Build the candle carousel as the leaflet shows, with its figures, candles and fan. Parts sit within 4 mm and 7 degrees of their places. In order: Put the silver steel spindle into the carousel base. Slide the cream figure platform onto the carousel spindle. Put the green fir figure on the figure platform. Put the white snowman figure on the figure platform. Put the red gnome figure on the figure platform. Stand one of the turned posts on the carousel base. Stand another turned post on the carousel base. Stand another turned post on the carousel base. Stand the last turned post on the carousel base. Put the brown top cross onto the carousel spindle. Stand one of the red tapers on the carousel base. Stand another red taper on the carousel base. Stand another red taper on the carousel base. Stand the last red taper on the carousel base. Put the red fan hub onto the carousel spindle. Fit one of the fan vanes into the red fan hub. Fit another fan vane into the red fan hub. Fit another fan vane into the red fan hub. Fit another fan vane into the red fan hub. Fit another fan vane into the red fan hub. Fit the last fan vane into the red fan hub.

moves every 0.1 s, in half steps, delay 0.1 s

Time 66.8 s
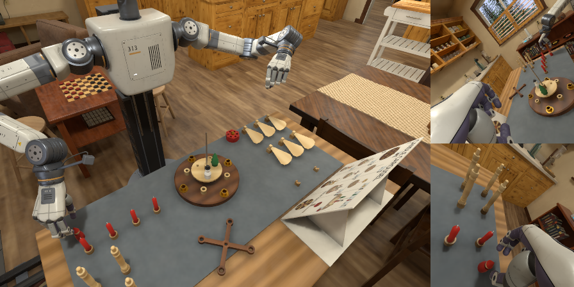C543 R395662339500600500514500401036t515521625i524572625m506572625r490540566l478539560e317595397 L549613449483591463537541583018t517476607i517430608m507456574r490460566l479461559e543616553

R502546500
R502548500
R500548500
R500542500
R500526500
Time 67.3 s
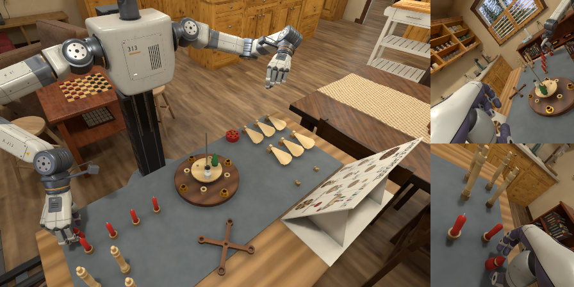C543 R395673339500600500514501401036t515521625i524572625m506572625r490540566l478539560e319599396 L549613449483591463537541583018t517476607i517430608m507456574r490460566l479461559e543616553

R500510500
hold
Rt500506500i500495500m500496500
hold
Rt500506499i500495500m500496500
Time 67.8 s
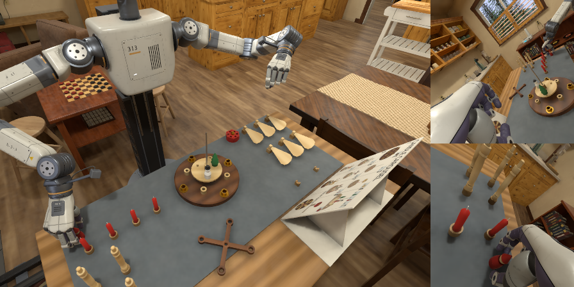C543 R395677339500600500514500401034t515522625i524571625m506571625r490540566l478539560e320600396 L549613449483591463537541583018t517476607i517430608m507456574r490460566l479461559e543616553

Rt500506500i500495500m500496500
Ri500495500m500496500
Ri500495500m500496500
Rt500505500i500495500m500496500
Rt500506500i500497500m500496500
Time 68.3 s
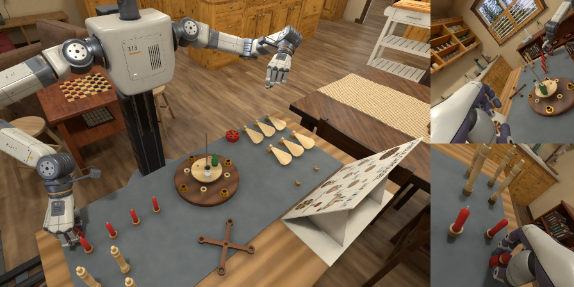C543 R395677339500600500514500401018t515531625i524563626m506564625r490540566l478539560e320600396 L549613449483591463537541583018t517476607i517430608m507456574r490460566l479461559e543616553

Rt500501499i500500499m500496500
Rt500503499i499497499m501500500
Rt501508498i499495499m500498499r500500499l501500499
Rt501511497r500500497l501500497
R500498502t501509498
